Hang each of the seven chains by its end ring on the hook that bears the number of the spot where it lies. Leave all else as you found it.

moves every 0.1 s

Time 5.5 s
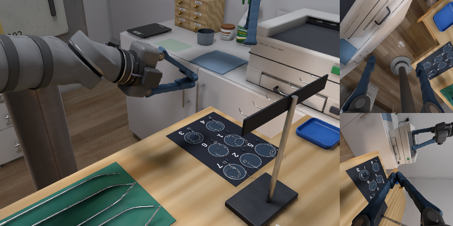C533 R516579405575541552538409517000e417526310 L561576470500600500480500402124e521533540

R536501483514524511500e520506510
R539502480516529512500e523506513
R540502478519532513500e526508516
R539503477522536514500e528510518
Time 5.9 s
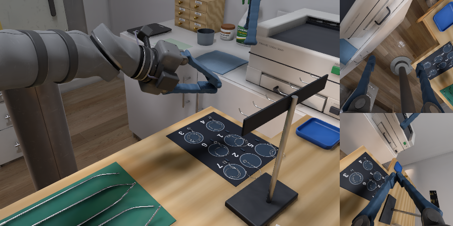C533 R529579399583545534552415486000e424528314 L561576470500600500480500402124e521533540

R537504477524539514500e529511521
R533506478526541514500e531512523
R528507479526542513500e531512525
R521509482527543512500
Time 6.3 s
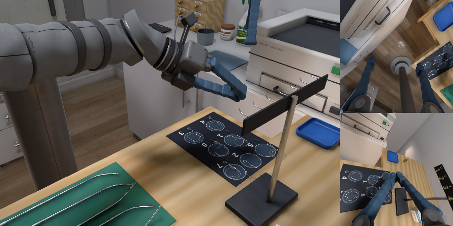C533 R542581391584553509546437438000e434532322 L561576470500600500480500402124e521533540

R514509485526543511500
R507510490525543510500
R502509493522542509500e527512531
R497509498520539509500e525513531
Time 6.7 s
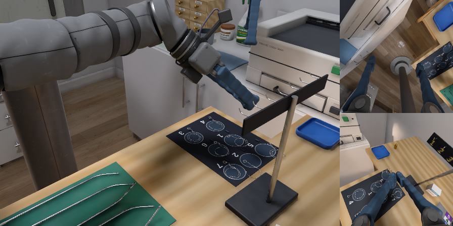C533 R545585387575565485512466407000e444537332 L561576470500600500480500402124e521533540

R494508501518536508500e522513530
R491507504516533507500e520511528
R490505505513530506500e517509527
R490504506510526505500e515508524
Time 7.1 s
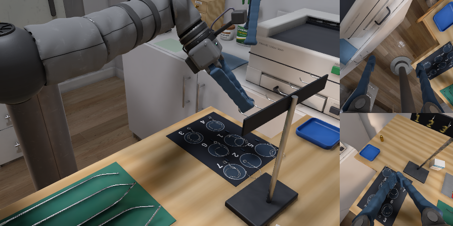C533 R543587388559576472474485405000e451541341 L561576470500600500480500402124e521533540

R491503506508521504500e512506521
R492503506506517503500e509505517
R493502505504513502500e507504513
R495501504502508502500e505503510
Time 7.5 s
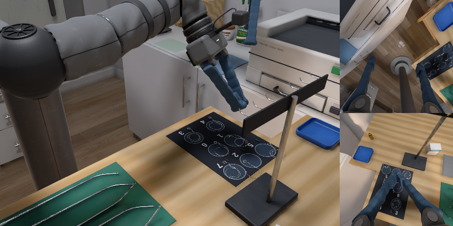C533 R540588390548581467453492412000e454543348 L561576470500600500480500402124e521533540

R498500502501504501500
hold
R500500500
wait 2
R500501500500500500513
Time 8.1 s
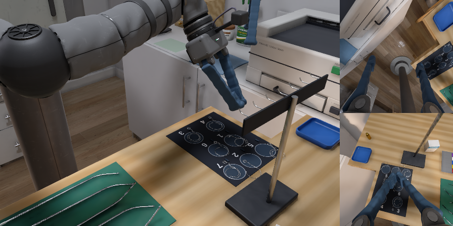C533 R539588390546582466450492414000e455543349 L561576470500600500480500402124e521533540

R502504497
R505511493
R511522487
R515534483500500500506
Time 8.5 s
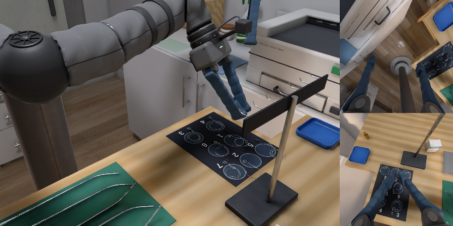C533 R541593387546582466450492414013e455546349 L561576470500600500480500402124e521533540

R515542481
R513545483
R510544487500500499500
R507540492
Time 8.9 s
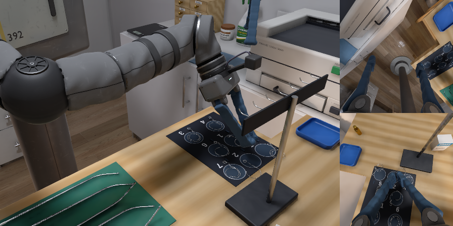C533 R546609382546582465450492414003e453555349 L561576470500600500480500402124e521533540

R504531496
R501521498
R500510500
R500504500
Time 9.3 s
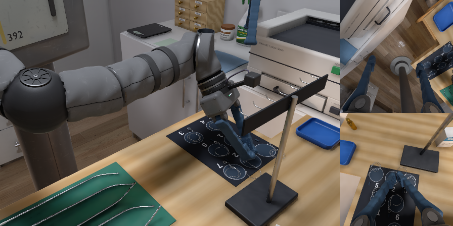C533 R547615381546582465450492414003e452560350 L561576470500600500480500402124e521533540

R500501500
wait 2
R500500500500500500495
R500499499
hold
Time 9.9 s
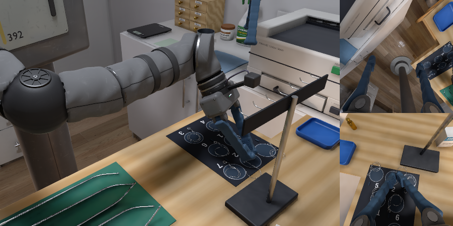C533 R547616381546582465450492414000e452560350 L561576470500600500480500402124e521533540

hold
hold
R500500500501500500513
hold
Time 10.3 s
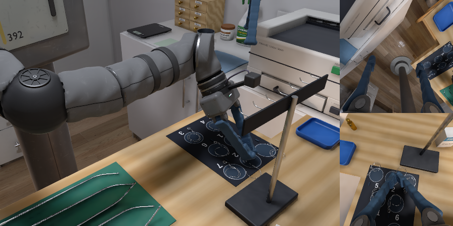C533 R547615381546582466450492414000e452560350 L561576470500600500480500402124e521533540

hold
hold
hold
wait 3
R500500500500500501493
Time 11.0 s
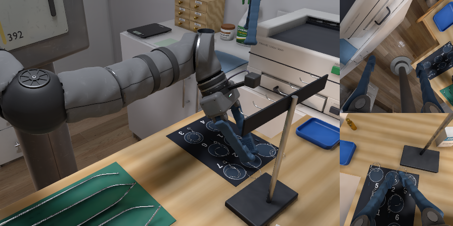C533 R547615381546582466450493414013e452560350 L561576470500600500480500402124e521533540

hold
hold
hold
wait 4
R500504500498500500500
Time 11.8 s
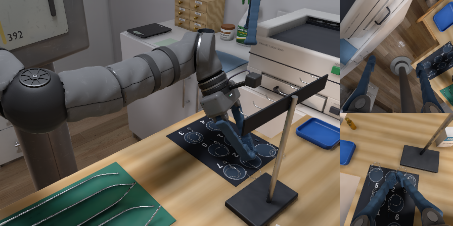C533 R547615381546582466450492414002e452560350 L561576470500600500480500402124e521533540

R500508500496500501500
R500510501496500501500
R501508501
R501505501
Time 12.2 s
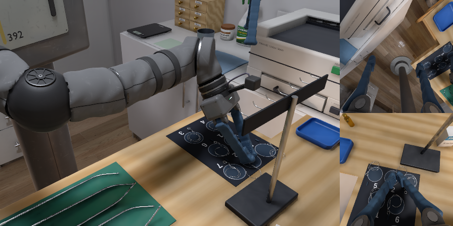C533 R547618381545581463450489414002e453561352 L561576470500600500480500402124e521533540

R502502502
R502502504502500499500
R503502505504500498500
R503503506505500497500
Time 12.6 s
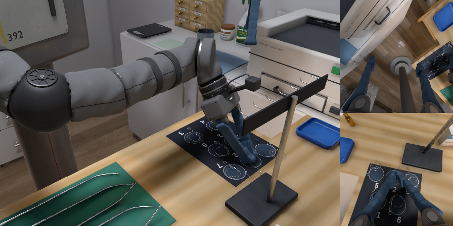C533 R547619382546581464450491414002e453561353 L561576470500600500480500402124e521533540

R503502505505500497500
R502503504504500497500
hold
R501503502
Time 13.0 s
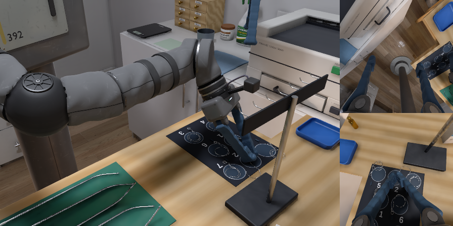C533 R548619383549581468450496414000e452562351 L560576470500600500480500402124e521533540

hold
hold
R500502502500500500507
hold
R500501502
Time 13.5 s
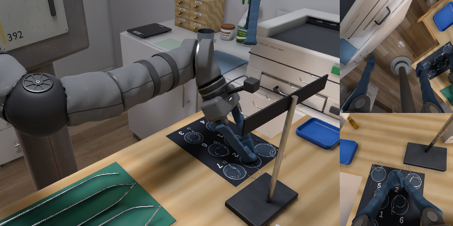C533 R548619383549581468450496414000e452562351 L561576470500600500480500402124e521533540

hold
R500499501
R501497501
R500493499498500502500
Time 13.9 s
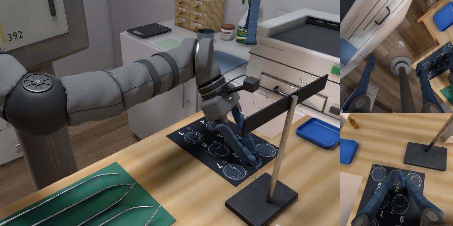C533 R548618384549581468450496414013e452562351 L561576470500600500480500402124e521533540

R499489497496500503500
R499491497
R499495498
hold
